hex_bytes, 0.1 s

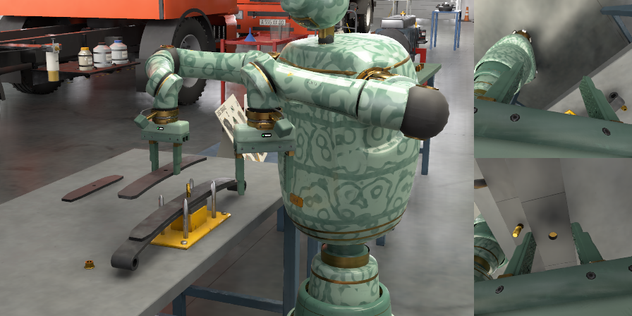R -178 466 1711, -1 100 0, -92 -1 39, 50. L 52 391 1304, 1 100 1, -99 1 -15, 79. Base. Camera 619, 0 25 97, 100 0 0

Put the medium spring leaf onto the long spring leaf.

7FC8038038037FA81DA3480080080080080080047B800800800
